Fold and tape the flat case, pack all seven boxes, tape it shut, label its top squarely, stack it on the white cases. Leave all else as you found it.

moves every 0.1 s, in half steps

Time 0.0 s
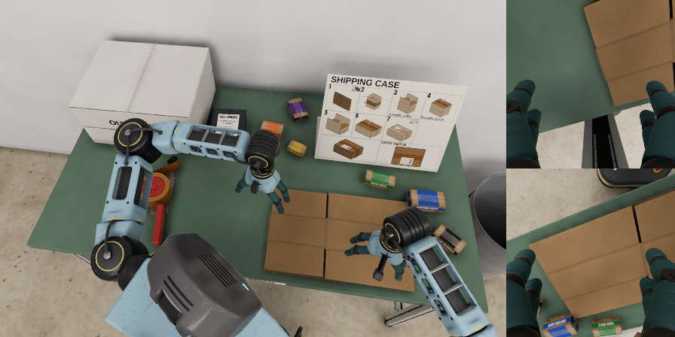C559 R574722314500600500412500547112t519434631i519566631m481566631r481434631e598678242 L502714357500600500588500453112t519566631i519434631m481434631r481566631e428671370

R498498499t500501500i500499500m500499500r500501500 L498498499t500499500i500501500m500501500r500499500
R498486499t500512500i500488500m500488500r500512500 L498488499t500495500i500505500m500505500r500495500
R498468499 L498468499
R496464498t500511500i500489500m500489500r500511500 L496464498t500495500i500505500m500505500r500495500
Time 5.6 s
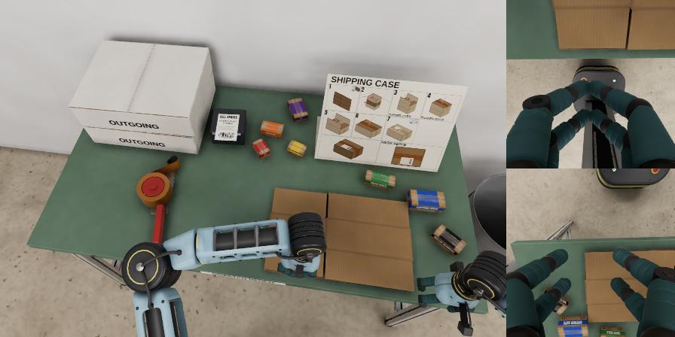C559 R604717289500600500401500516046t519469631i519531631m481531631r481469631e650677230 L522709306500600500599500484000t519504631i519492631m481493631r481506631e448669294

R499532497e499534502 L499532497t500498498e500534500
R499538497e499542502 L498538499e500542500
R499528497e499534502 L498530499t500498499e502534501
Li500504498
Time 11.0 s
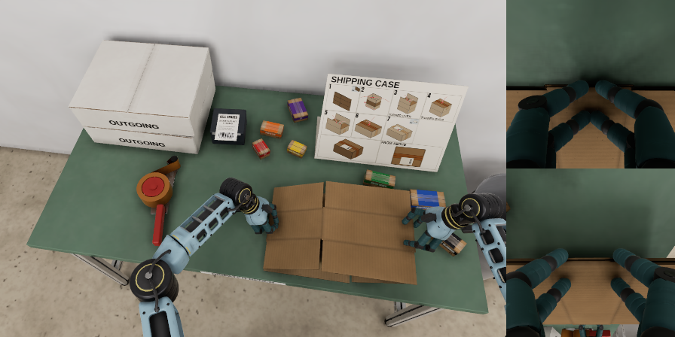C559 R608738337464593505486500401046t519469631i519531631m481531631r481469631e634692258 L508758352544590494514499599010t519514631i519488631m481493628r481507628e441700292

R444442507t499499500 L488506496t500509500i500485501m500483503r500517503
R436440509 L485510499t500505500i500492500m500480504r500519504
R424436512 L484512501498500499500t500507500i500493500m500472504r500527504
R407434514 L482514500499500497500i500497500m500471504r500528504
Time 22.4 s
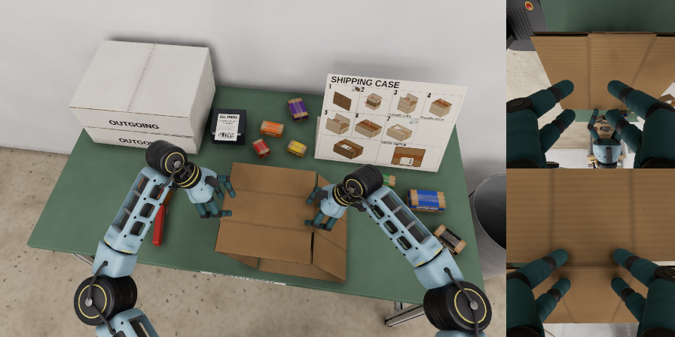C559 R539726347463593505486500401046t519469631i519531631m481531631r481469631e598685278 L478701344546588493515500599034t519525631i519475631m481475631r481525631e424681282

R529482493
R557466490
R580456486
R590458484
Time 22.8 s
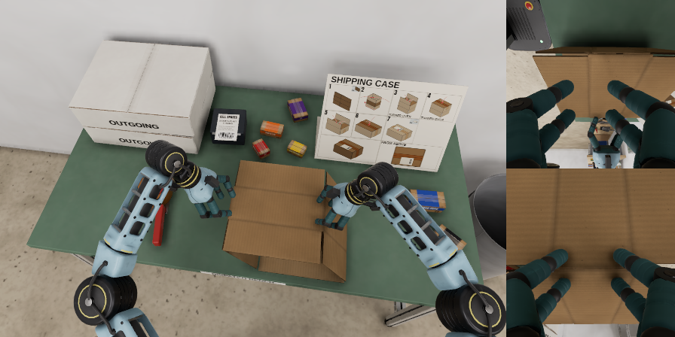C559 R547721346463593506485500401046t519469631i519531631m481531631r481469631e603684277 L478701344546588493515500599034t519525631i519475631m481475631r481525631e424681282

R597464483
R600470483
R604478483
R604488483 L504500497503500499500
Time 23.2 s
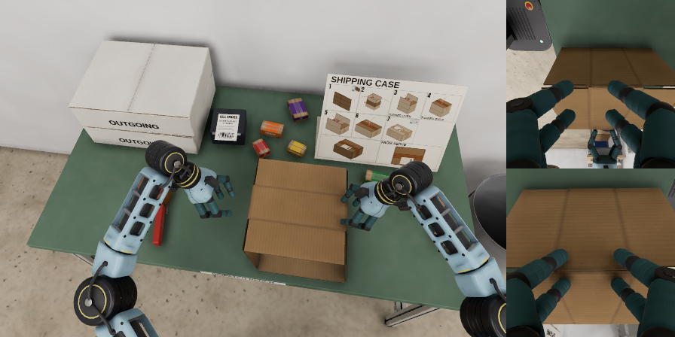C559 R563716344463593506485500401046t519469631i519531631m481531631r481469631e614682273 L477701344547588493515500599034t519525631i519475631m481475631r481525631e424681282

R601498483 L505508498509500496500
R601506483 L508520497520502492500
R604506483m500499500 L512540499537504486500
R607502482t500505500i500495500m500495500r500505500 L514558499552504478500
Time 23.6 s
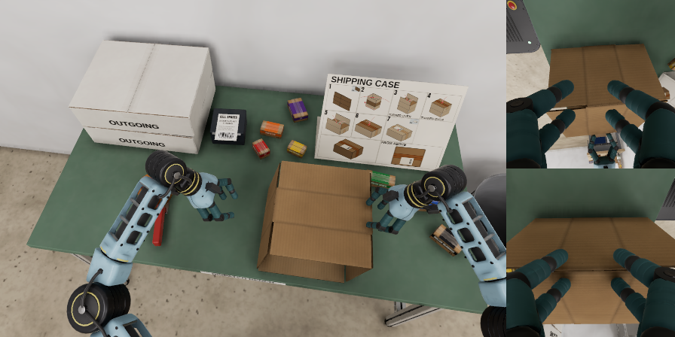C559 R580716341462592506486500401046t519469631i519531631m481531631r481469631e623683268 L479706344551586504516486598034t519525631i519475631m481475631r481525631e420683279

R606496479506500501500 L517568498565506475500
R602496477514498503500t500505500i500495500m500495500r500505500 L519572494571504477500
R593508474533496506500i500496499m500495499r500505499 L521574495574504480500
R585526472551494506500t500508498i500488497m500488497r500512497 L522574493575502483500
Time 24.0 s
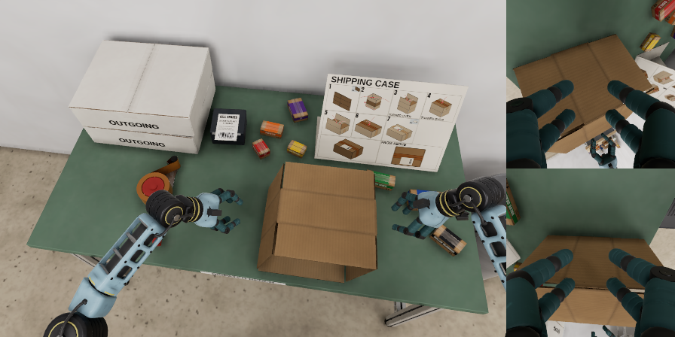C559 R596717338460590515487511401035t519474631i519526631m481525631r481475631e633685259 L482718345561572533514449585034t519525631i519474631m481474631r481525631e409690265

R575540469564492507500t500501500i500499500m500499500r500501500 L522574496575500486500
R566546469569492507500 L521572495573498486500
R549542472559494504500t500496501 L517560493562496490500
R535534480546496502500 L513548493548496494500
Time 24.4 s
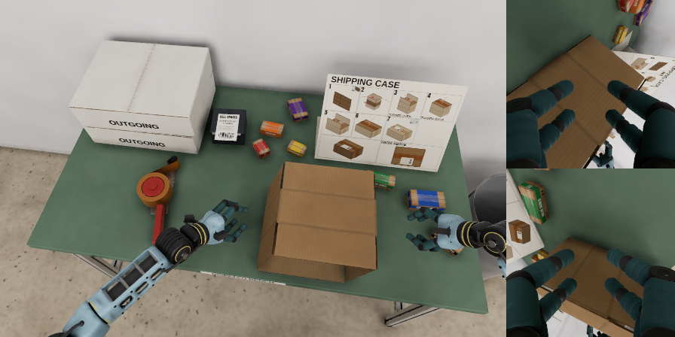C559 R606724335457579544490544411034t519475631i519525631m481524631r481476631e647692239 L485728346564551558509421560034t519525631i519474631m481474631r481525631e404692254

R524530485538498502500t500499500 L511538497539496495500
R519528490533498502500m500501500 L510534498533496497500
R519532490533498502500 L510528498531498496500
R518548487546500499500 L510520494523500499500
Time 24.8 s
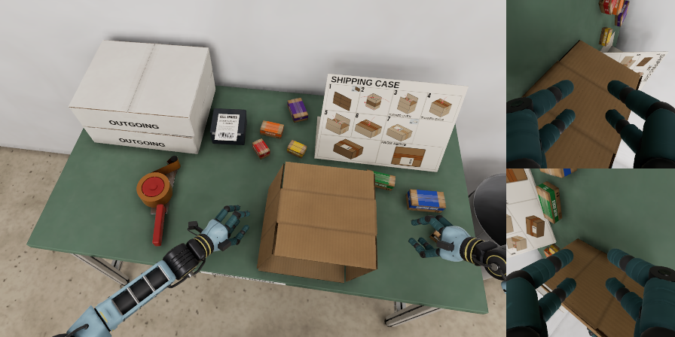C559 R609728334456569558490560421035t519475631i519525631m481525631r481475631e651695228 L487734346563538568506411544034t519525631i519474631m481474631r481525631e403694253

R518558487553500498500 L508512493514500499500
R513546489542500497500 L506506494507500499500
L502502496
R502510496512502499500
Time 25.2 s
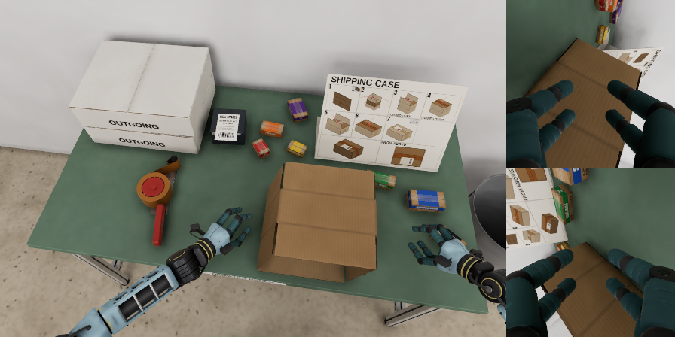C559 R611735333457555571491576435035t519475631i519525631m481525631r481475631e652696219 L488735345564534569506409540034t519525631i519474631m481474631r481525631e403695253

hold
hold
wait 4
R498498499 L498500499
hold
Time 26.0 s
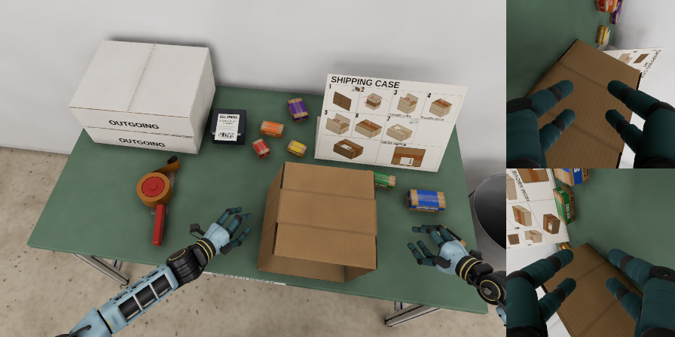C559 R611735333457554572491577437035t519475631i519525631m481525631r481475631e652696219 L488735346564534569506409540034t519525631i519474631m481474631r481525631e403695253

hold
hold
R465512511515500497500 L512508511504500500500
R432524523531498496500 L524518524510500498500
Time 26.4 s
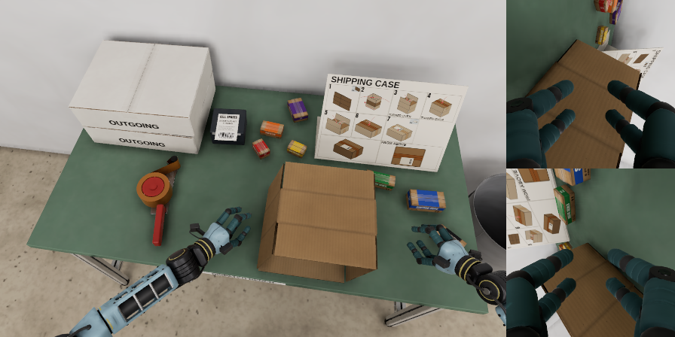C559 R610736333457553573491578438035t519475631i519525631m481525631r481475631e652696219 L488735346564534569506408540034t519525631i519474631m481474631r481525631e403696253

R406532532543498496500 L532524533513500498500
R398530530546498495500 L531526535513500498500
R398526525543496496500 L531522532510498498500e527572521
R405522522540498496500 L531520528510498498500e528566519
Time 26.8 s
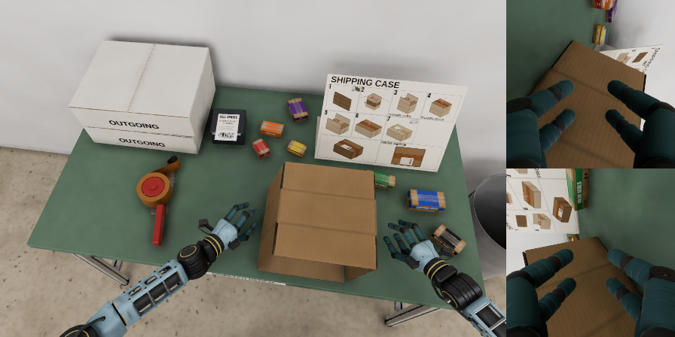C559 R595741339458537583495590457035t519475631i519525631m481525631r481475631e650705225 L493739352564529571505406534034t519525631i519474631m481474631r481525631e407705258

R423514518530500498500 L532514517
R439508513 L532508508
R441498509e466560518 L518502500503500499500
R433490507e466548525 L498502499
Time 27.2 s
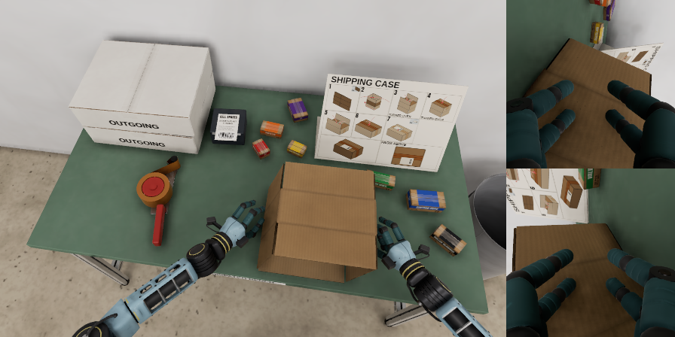C559 R583743342458527587496595468035t519475631i519525631m481525631r481475631e644719228 L498741354564527572505405531034t519525631i519474631m481474631r481525631e410712260

R440490507e471536525
R458492503e479524518 L496500500
R475496500e489512512 L505498498
R487496500 L511496497
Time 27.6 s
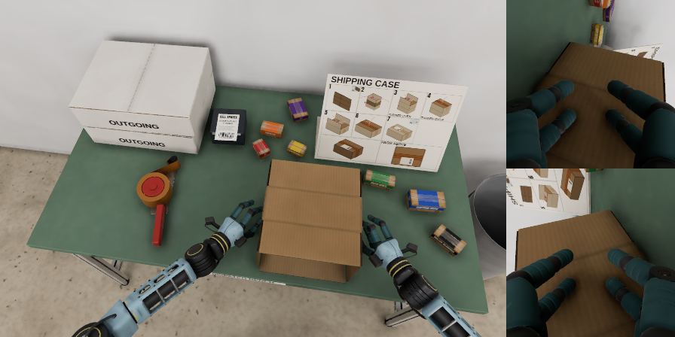C559 R576741343459527587496595469035t519475631i519525631m481525631r481475631e640724230 L496741354564526572504405531034t519525631i519474631m481475631r481525631e410712260

R489486499 L512486495500500500500
R489470499497500501500 L512470495497500501500m500499501
R489452499486500501500 L514452496486502501500
R489442499470498505500 L512442495471502503500
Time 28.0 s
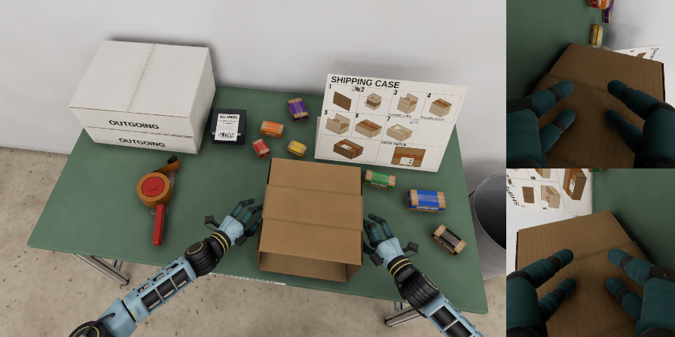C559 R576738343460529587495594467035t519475631i519525631m481526631r481475631e641722232 L497738355563529572505406533034t519525631i519474631m481474631r481524631e409708261

R488436496458498507500r500499501 L510434494459500505500
R489432494443498509500r500498501 L509430491444500507500r500502501
R490426493429498510500 L508426489430502508500
R489428490419498512500m500499501 L510428485418504509500
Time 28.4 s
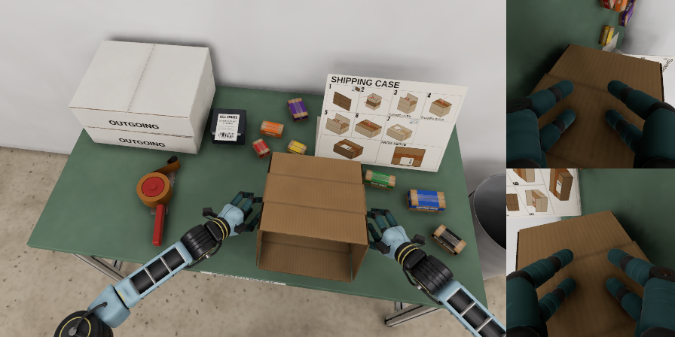C559 R576729343459550576491581442035t519474631i519525631m481525631r481475631e643711239 L496728355560550562508419557034t519525631i519474631m481474631r481525631e410697266

R489434487414498513500 L511434483411504510500
R489446487413498515500m500500501 L512446481411504510500
R489460487412498517500 L511458483411504510500r500501500e572468583
R489476487412498517500 L511476483411504510500
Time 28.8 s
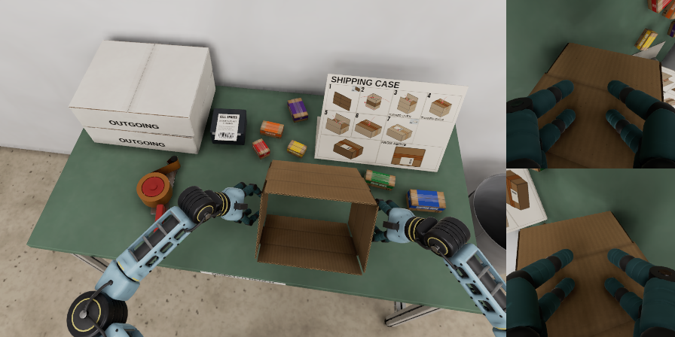C559 R576721341454576545486544411035t519474631i519525631m481524631r481473632e637702253 L496721353557576531512455589034t519525631i519475631m481475631r481526632e418692277

R488492489413498515500m500502501r500501500 L512492486411502510500
R488510489411498514500 L511510488411500510500
R487524491414498513500m500503501 L511524488413500511500
R487532491425498513500 L511534488425500510500
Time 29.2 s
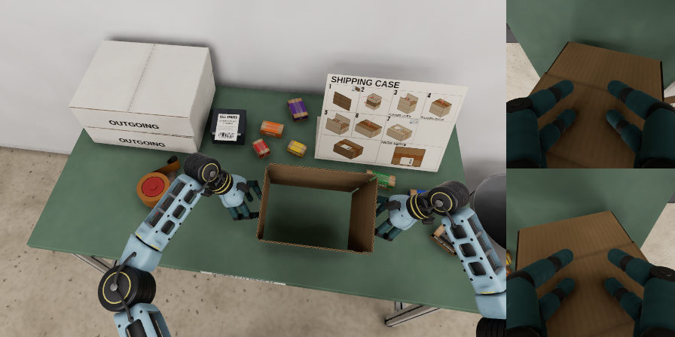C559 R576722339447585504485496401035t519474631i519525631m481524631r481474631e625697266 L496722351552585489514504599034t519525631i519475631m481475631r481526631e433689289

R489538492443500510500r500502499 L513538489442500508500
R489536492463500505500m500503500r500501500 L513536489463500505500
R488530493482500504500r500501500 L512532490r500499500
R488524493r500501500 L511524492
